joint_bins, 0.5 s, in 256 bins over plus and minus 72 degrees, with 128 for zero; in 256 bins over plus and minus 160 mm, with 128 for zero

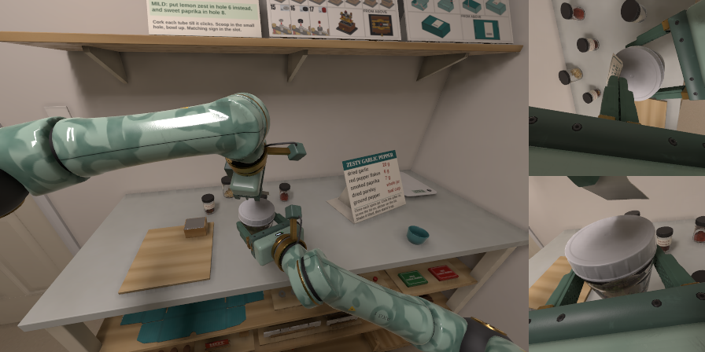R joints 47 29 -58 124 150 70 37, 550 -36 170, 91 38 -17, 39 -92 0, 84. L joints 115 12 -87 94 106 -98 7, 543 -38 268, 52 -15 -84, -80 24 -54, 0. Torso joints 304. Base. Camera 170 -11 507, 87 -10 -48, -12 -99 0

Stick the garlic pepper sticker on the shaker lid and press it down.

128 128 128 128 128 128 128 172 124 128 125 128 131 128 127 0 128 128 128 128
